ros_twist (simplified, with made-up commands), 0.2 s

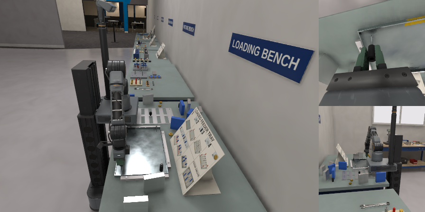R 122 -491 87, 0 0 -100, -3 100 0, 18. Base. Camera 254 -1161 779, 7 88 -47, 100 -6 4

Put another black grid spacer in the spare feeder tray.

twist: {linear: {x: 0.000, y: -0.001, z: -0.106}, angular: {x: 0.00, y: 0.00, z: 0.00}}
gripper: {position: 0.001}
cmd_vel: {linear: {x: 0.000, y: 0.000}, angular: {z: 0.00}}
